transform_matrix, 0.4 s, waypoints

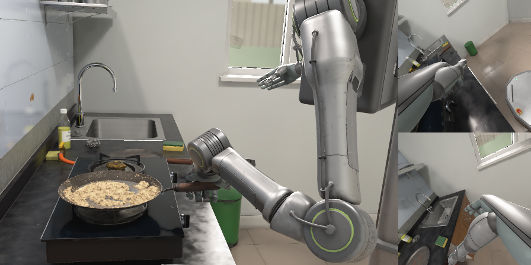R 613 -564 345, 63 57 -53, 64 -77 -7, 114, tips 18 -13 147, 25 124 148, 5 125 149, -15 125 145, -33 123 122. L 300 275 89, 0 -6 -100, -63 77 -5, 0, tips 65 -119 93, 27 -78 113, 6 -60 86, -14 -62 97, -36 -69 100. Camera -245 1108 550, 57 -79 -24, -80 -59 5
right matrix: 0.448 0.636 0.628 0.613 0.290 -0.768 0.571 -0.564 0.846 -0.074 -0.529 0.345; gripper: 0.114; thumb: 0.018 -0.013 0.147; index: 0.025 0.124 0.148; middle: 0.005 0.125 0.149; ring: -0.015 0.125 0.145; little: -0.033 0.123 0.122
left matrix: -0.776 -0.631 -0.001 0.300 -0.630 0.774 -0.060 0.275 0.038 -0.046 -0.998 0.089; gripper: 0.000; thumb: 0.065 -0.119 0.093; index: 0.027 -0.078 0.113; middle: 0.006 -0.060 0.086; ring: -0.014 -0.062 0.097; little: -0.036 -0.069 0.100

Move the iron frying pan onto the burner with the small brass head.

right matrix: 0.447 0.636 0.628 0.613 0.291 -0.768 0.571 -0.565 0.846 -0.073 -0.529 0.344
left matrix: -0.773 -0.625 0.108 0.308 -0.628 0.778 0.008 0.280 -0.088 -0.062 -0.994 0.090; thumb: 0.064 -0.119 0.093; index: 0.027 -0.073 0.109; middle: 0.006 -0.060 0.085; ring: -0.014 -0.060 0.095; little: -0.035 -0.066 0.097
